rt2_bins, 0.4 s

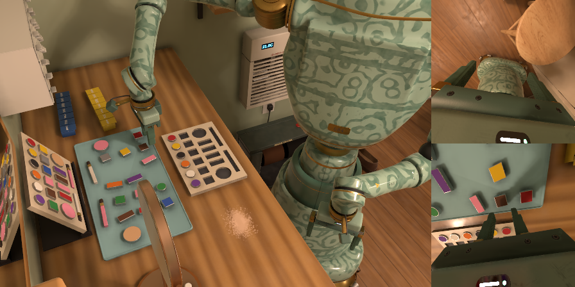R 310 -514 850, -1 0 -100, -65 -76 0, 35. L 346 59 687, 0 0 -100, 0 -100 0, 110. Base. Camera 1029 -32 1651, -67 -25 -70, -36 93 1

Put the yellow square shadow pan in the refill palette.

0 161 94 123 127 127 145 174 128 128 128 128 128 128 0 128 128 128
